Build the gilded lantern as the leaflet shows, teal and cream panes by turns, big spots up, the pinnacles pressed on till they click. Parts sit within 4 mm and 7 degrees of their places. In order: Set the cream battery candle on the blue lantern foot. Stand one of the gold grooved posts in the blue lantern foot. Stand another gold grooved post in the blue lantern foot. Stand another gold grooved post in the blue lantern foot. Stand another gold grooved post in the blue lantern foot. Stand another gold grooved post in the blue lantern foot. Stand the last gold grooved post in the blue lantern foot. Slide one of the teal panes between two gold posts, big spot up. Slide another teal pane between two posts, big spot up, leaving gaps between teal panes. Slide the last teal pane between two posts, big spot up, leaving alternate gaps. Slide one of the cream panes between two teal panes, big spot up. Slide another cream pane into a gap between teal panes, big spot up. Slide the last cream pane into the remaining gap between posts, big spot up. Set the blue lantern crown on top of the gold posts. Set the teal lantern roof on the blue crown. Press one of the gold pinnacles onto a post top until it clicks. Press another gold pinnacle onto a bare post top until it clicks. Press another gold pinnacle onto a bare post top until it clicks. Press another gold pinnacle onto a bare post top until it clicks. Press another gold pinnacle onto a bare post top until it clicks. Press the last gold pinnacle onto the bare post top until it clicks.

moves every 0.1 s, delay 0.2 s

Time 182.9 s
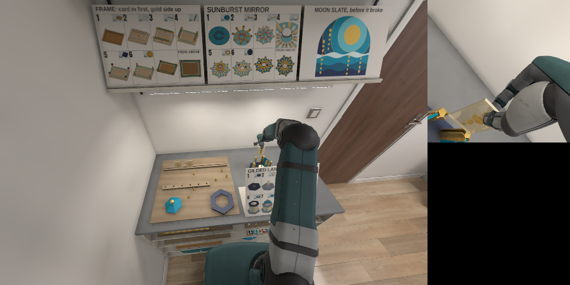C542 R582668428524597497491505599000t516540624i517555625m507544566e559566330

R499505500
R497504500
R498504503497500501500
R502507509491501503500
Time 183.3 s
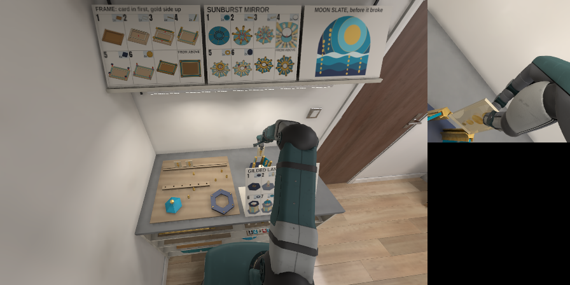C542 R581671428524597497491505599000t516540624i517555625m507544566e559567331

R505509505489501503500
R506509492493501502500
R504505485497501500500
R501501490499500500500
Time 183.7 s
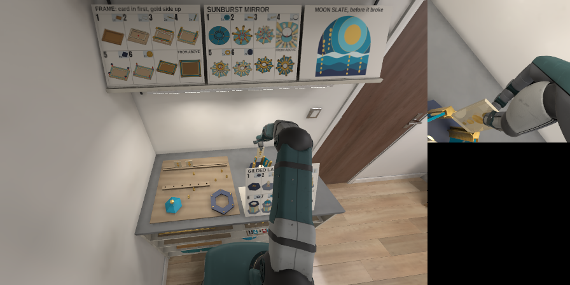C542 R583674426520597485492517598000t516540624i517555625m507544566e560572334

hold
hold
hold
R501505499
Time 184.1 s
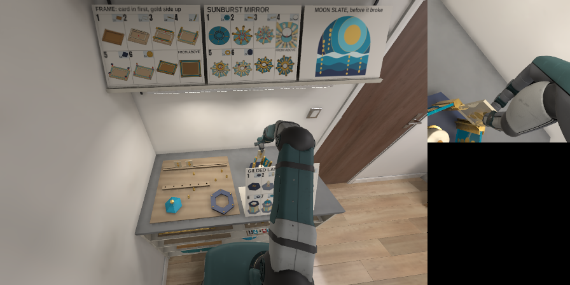C542 R583674425520597484492518598000t516540624i517555625m507544566e560571333

R502513500
R502520501
R502523502
R501524501
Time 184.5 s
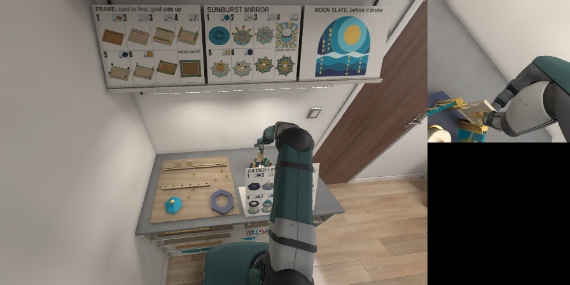C542 R583679426520597484492518598000t516540624i517555625m507544566e561573335

R501526501
R500523502500500500500
R500519502
R500513501
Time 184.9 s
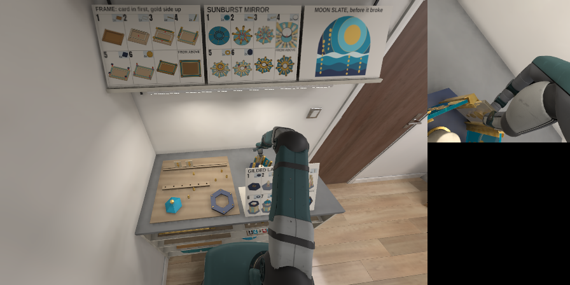C542 R584689426520597484492518598000t516540624i517555625m507544566e562580338

R500508500
R500503500
hold
hold
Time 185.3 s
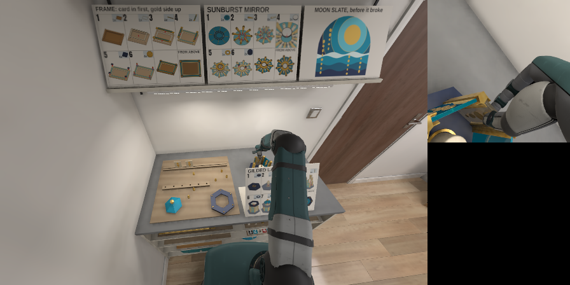C542 R584693427520597484492518598000t516540624i517555625m507544566e562583340

Rt501504499i500497499
Rt500501500i500499500
Rt500499500i500501500
Rt500497500i500503500
Rt500495500i499505500
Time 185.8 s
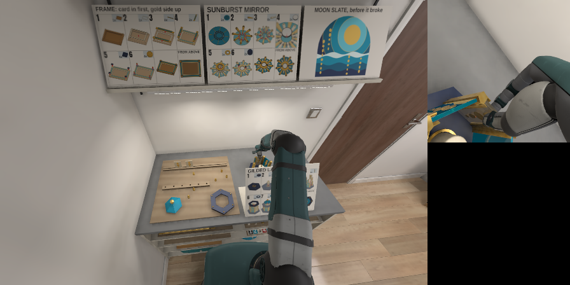C542 R584693427520597484492518598000t516539625i516556625m507544566e562583339

Rt500492500i499508500m500499503
Rt500494500i499505500m500498504
Rm500498504
Rm500499503
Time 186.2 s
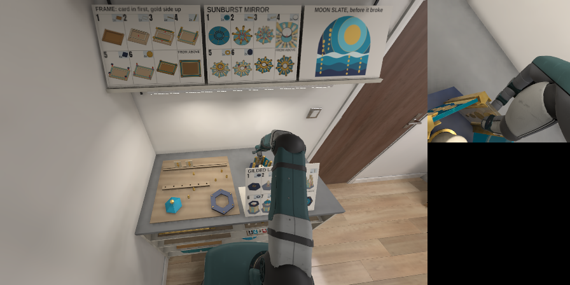C542 R584693427520597484492518598006t516532625i516562625m507543569e562583339

Rm500500502
hold
Rm500501502
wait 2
R500497500m499501501
R499493500
R495487500
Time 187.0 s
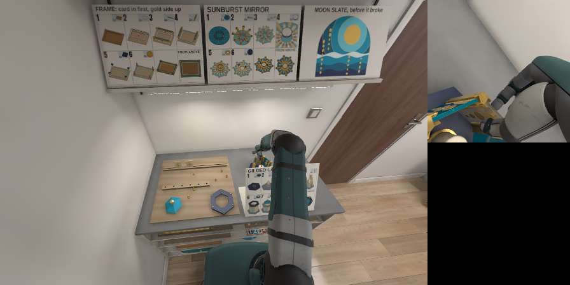C542 R584693427520597484492518598007t516531625i515563625m507543573e562582339

R489483499500500501500i500501500
R477482498501499502500
R463484498502499502500
R450490497503499503500
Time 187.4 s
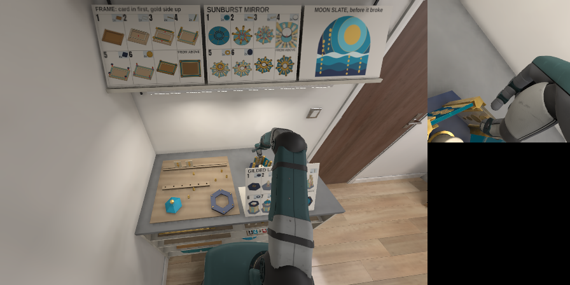C542 R580688426520597484492518598008t516531625i516563625m506543574e559577337

R440495496503498504500
R435498496502498505500
R434499496502498505500
R434500496502498506500
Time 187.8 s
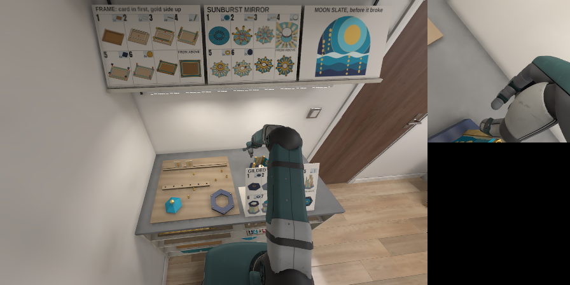C542 R559684425515598489488513598008t516531625i516564625m506543574e549571335

R434499496502498506500
R434499496502498506500
R434500496502497506500
R433500496502497506500
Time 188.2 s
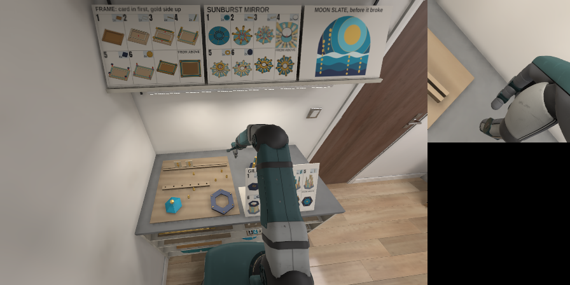C542 R532683424508599492485509598008t516531625i516564625m506543574e538570334

R434500496501498506500
R434500496501498506500
R434499496501498506500
R434499496501498507500
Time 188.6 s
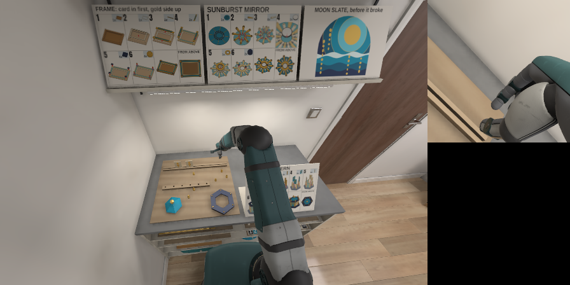C542 R504684423500600494480505598008t516531625i516564625m506543574e526571334

R434500496501498507500
R434500496500498507500
R435500496500498507500
R434499496500499507500
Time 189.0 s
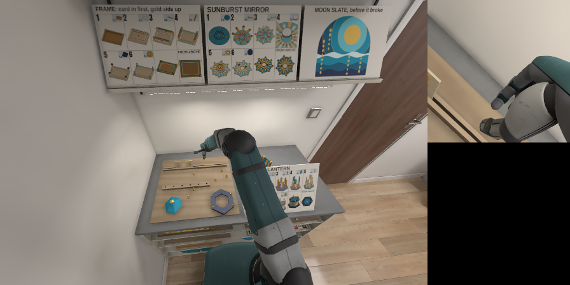C542 R473683422490599495477502597008t516531625i516564625m506543574e515576333

R436499496500499507500
R443500496500499506500
R451500496500499505500
R465500497499500504500
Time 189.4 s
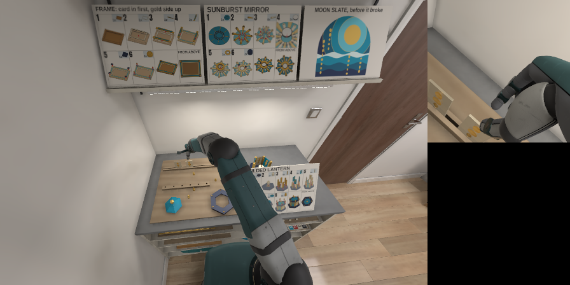C542 R450683420482598494475501597008t516531625i516564625m506543574e505584332

R479500498
R490500499500500502500
hold
hold
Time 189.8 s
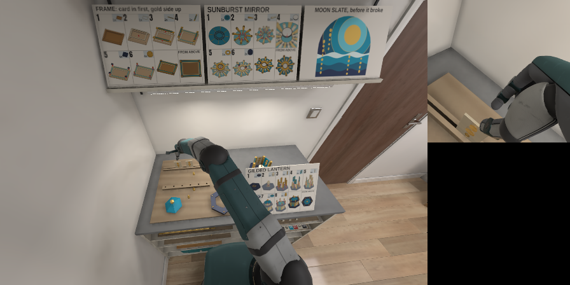C542 R437683420477597493475501597008t516531625i516564625m506543574e500589332

R501500500500500500500
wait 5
R501503500
R501508500
R500516500
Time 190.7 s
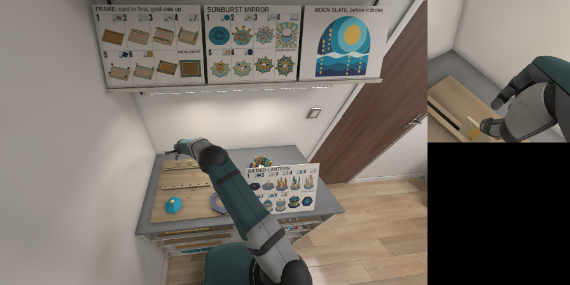C542 R436684420477597494475500597008t516531625i516564625m506543574e500589332

R500522499
R500524499
R501522500t499505500i500496500
R501516500
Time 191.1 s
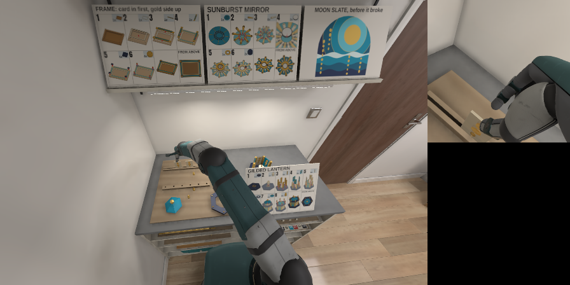C542 R436691419477597494475500597008t516531625i516564625m506543574e499594333

R500509500
R500504500t500501500i500499500
Rt501505498i501496499m500500499
Rt500501500i500498500m500500501
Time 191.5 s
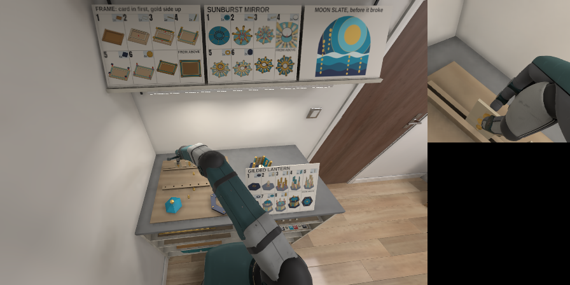C542 R436697419477597494475500597002t515535625i516560625m506543574e499597334

R500500500t500503499i500498499m501500500
Rt500502501i500498501m500500501
Rt500503501i500497501
Rt500503501
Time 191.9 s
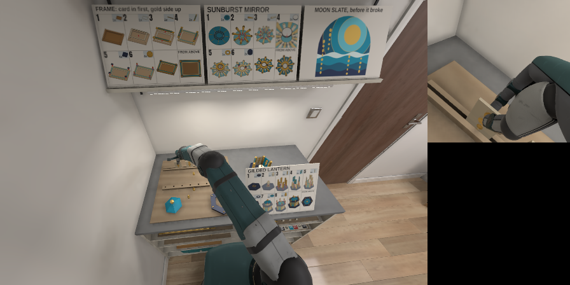C542 R436697419477597494475500597000t515538624i516557625m506543574e499597334

Rt500503500i500496500
Rt500505498i501495498m500500499
Rt500506497i501494497m500500497
Rt500507497i501493497
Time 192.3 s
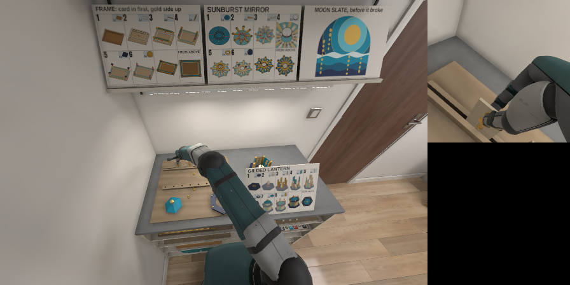C542 R436697419477597494475500597000t515539625i516556626m506543574e499597334

Rt500508498i501493498m500500497
Rm500500497
Rm500500497
R500499500
